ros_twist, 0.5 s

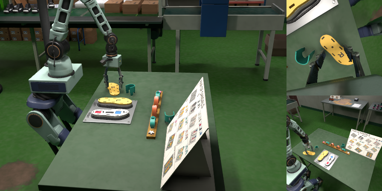R 311 76 859, 0 0 -100, -98 19 0, 74. Base. Camera 719 -1611 1616, -12 89 -43, 99 13 -3

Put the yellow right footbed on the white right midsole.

twist: {linear: {x: 0.000, y: -0.001, z: 0.000}, angular: {x: 0.00, y: 0.00, z: 0.90}}
gripper: {position: 0.074}
cmd_vel: {linear: {x: 0.000, y: 0.000}, angular: {z: 0.000}}
